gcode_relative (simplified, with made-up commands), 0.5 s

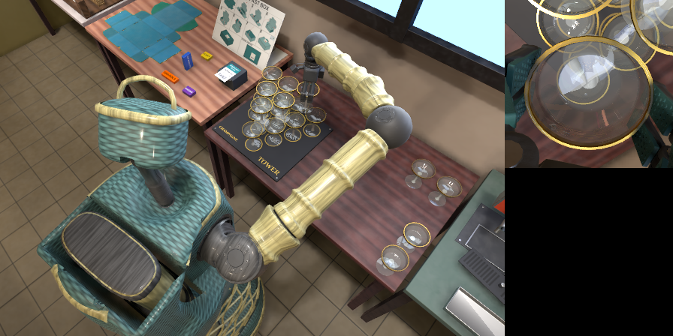R 823 -7 265, -1 0 -100, 93 36 -1, 90. Base. Camera -116 -419 1279, 42 33 -85, 57 -82 -3

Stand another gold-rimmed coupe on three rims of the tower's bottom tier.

G91 G1 X1.1 Y8.0 Z-8.7 A0.1 B-0.3 C-0.6 S80.7
